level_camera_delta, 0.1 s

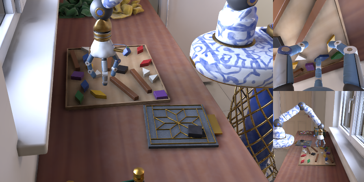R -104 599 1026, 0 100 -1, -77 0 -64, 64, tips 0 -40 147, 34 20 147, -35 20 147. Base. Camera 667, 1 54 84, 100 -3 0

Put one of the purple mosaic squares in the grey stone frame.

R457503535500515500499t500501500i500500500m500500500 B500500500
